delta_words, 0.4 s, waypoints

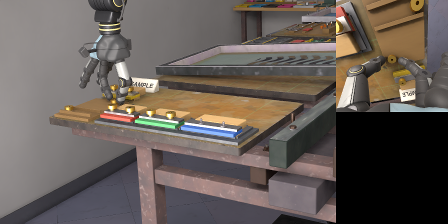R -177 393 1552, -2 100 2, -62 -3 78, 33, tips 0 -29 176, 30 124 157, 0 27 178, -30 125 157. Base. Camera 431, -2 28 96, 100 6 0

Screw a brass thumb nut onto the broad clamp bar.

R down 9 away 1 open 1t500500500i500500500m500500500r500500500 B500500500
